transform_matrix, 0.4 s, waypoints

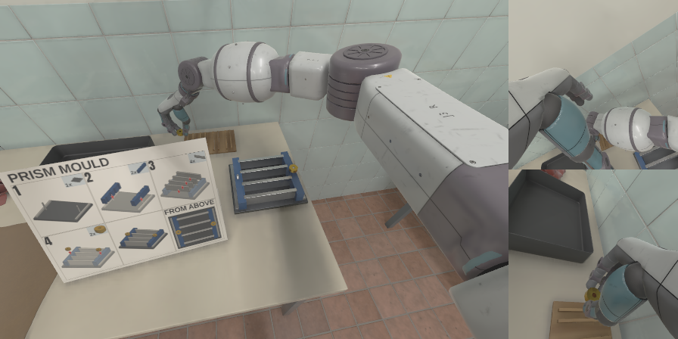R 867 143 94, 0 0 -100, 45 89 0, 19, tips 21 37 153, 31 77 154, 6 74 154. L 664 -72 588, 0 0 -100, -100 0 0, 119, tips 22 14 152, 30 -130 154, 6 -130 154. Base. Head -11 49. Camera 203 -16 575, 65 -13 -75, -20 -98 0
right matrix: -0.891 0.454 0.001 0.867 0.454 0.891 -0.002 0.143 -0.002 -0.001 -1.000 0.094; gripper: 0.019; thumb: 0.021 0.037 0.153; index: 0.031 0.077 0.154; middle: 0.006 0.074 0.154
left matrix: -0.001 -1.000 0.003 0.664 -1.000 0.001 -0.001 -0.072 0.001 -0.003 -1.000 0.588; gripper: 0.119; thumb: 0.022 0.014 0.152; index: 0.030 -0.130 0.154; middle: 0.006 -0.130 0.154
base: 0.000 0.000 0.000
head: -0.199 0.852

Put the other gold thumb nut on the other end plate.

right matrix: -0.999 -0.041 -0.004 0.828 -0.041 0.999 -0.003 0.053 0.005 -0.003 -1.000 0.116; gripper: 0.004; thumb: 0.025 0.062 0.145; index: 0.030 0.058 0.148; middle: 0.007 0.067 0.151
left matrix: -0.001 -1.000 0.002 0.664 -1.000 0.001 0.000 -0.072 0.000 -0.002 -1.000 0.588
head: -0.198 0.853
